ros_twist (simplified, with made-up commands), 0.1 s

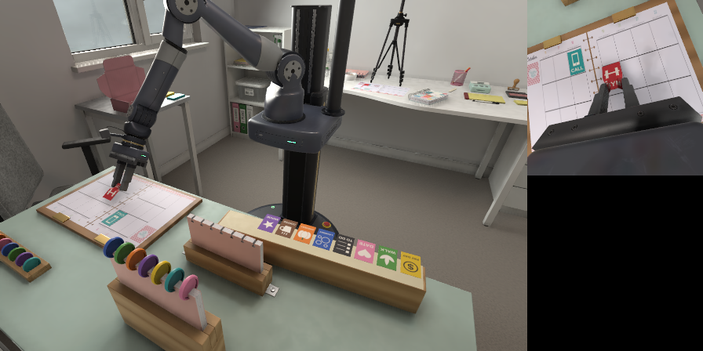R 573 -300 823, 61 0 -79, 0 -100 0, 26. Base. Camera 977 420 1293, -74 -41 -53, -48 88 -1

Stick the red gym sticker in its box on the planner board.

twist: {linear: {x: 0.009, y: 0.005, z: -0.048}, angular: {x: 0.00, y: 0.00, z: 0.00}}
gripper: {position: 0.027}
cmd_vel: {linear: {x: 0.000, y: 0.000}, angular: {z: 0.00}}
